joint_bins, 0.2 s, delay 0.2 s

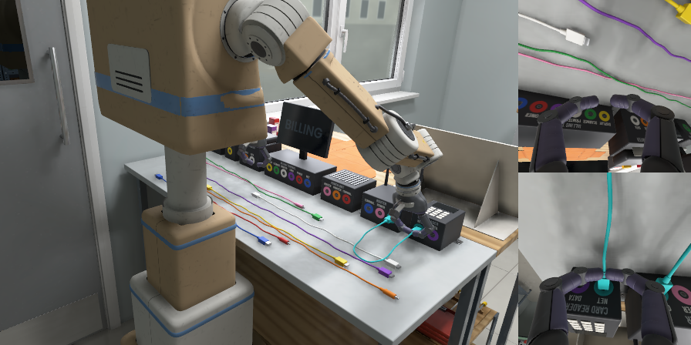R joints 37 30 -40 58 -49 -46 -16, 482 -365 832, 29 -8 -95, 2 100 -8, 1, tips 0 -10 129, 0 8 130. L joints 15 7 -26 92 -23 -95 -19, 403 206 886, 24 18 -96, -40 91 7, 15, tips 0 16 130, 0 -16 130. Torso joints 645. Base. Camera -471 -797 1373, 62 70 -36, 75 -66 2

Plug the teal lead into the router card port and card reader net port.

125 130 129 133 127 127 131 0 128 127 129 128 129 129 127 128 128 130 128 127 128 31 128 128 128 128 128 128 128 128 128 128
